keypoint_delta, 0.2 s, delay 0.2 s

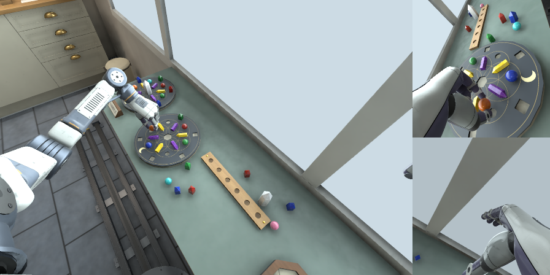R 338 236 155, 0 100 0, 81 0 59, 96, tips 15 -12 123, 21 106 124, 4 106 125, -13 107 122, -28 104 102. L -229 585 503, 6 100 -2, -91 6 40, 11, tips 15 -27 124, 16 -62 126, 6 -45 63, -10 -43 56, -22 -42 51. Camera 632, 0 79 61, 100 1 0

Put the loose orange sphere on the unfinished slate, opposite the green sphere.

R501500500 L491511504508500496487502505t501489497i501510497m500500500r500501500l500500500
